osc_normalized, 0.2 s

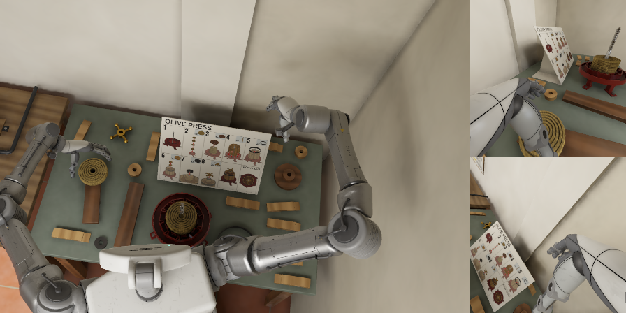R 442 -510 518, 0 0 -100, 100 0 0, 104, tips 9 -10 133, 25 112 135, 7 113 135, -11 113 131. L 641 110 98, -54 -16 -82, -27 96 0, 104, tips 7 24 126, 25 -125 127, 6 -126 128, -11 -127 123. Base. Camera -152 -20 1769, 37 -23 -90, -31 -94 11

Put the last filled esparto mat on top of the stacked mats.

[0.001, -0.002, -0.001, 0.000, 0.000, 0.000, -1.00, 0.000, 0.000, 0.000, 0.000, 0.000, 0.000, 0.000, 0.000, 0.000, 0.000, 0.000, 0.000, 0.009, 0.012, -0.012, -0.009, -0.003, 0.004, -1.00, 0.000, 0.000, 0.000, 0.000, 0.000, 0.000, 0.000, 0.000, 0.000, 0.000, 0.000, 0.000, 0.000, 0.000, 0.000]
